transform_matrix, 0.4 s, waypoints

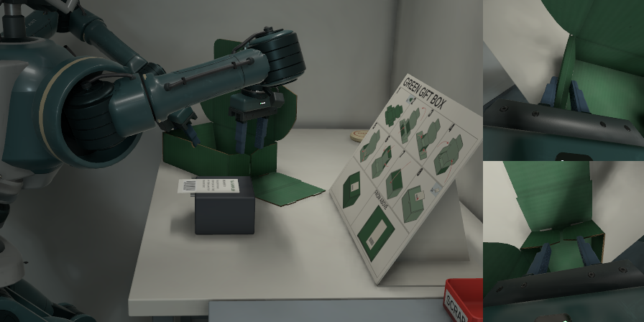R 505 -117 82, 0 10 -99, -100 -2 0, 51. L 513 104 46, 58 1 -81, 1 -100 -1, 25. Base. Camera -474 -1098 487, 66 68 -30, 72 -69 2
right matrix: 0.017 -1.000 -0.004 0.505 -0.995 -0.018 0.102 -0.117 -0.102 0.002 -0.995 0.082; gripper: 0.051
left matrix: 0.813 0.010 0.583 0.513 0.003 -1.000 0.013 0.104 0.583 -0.009 -0.813 0.046; gripper: 0.025
base: 0.000 0.000 0.000

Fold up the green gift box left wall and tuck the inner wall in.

right matrix: 0.017 -1.000 -0.005 0.505 -0.995 -0.017 0.098 -0.118 -0.098 0.003 -0.995 0.073
left matrix: 0.818 0.010 0.575 0.510 -0.017 -0.999 0.040 0.116 0.574 -0.042 -0.817 0.045; gripper: 0.009
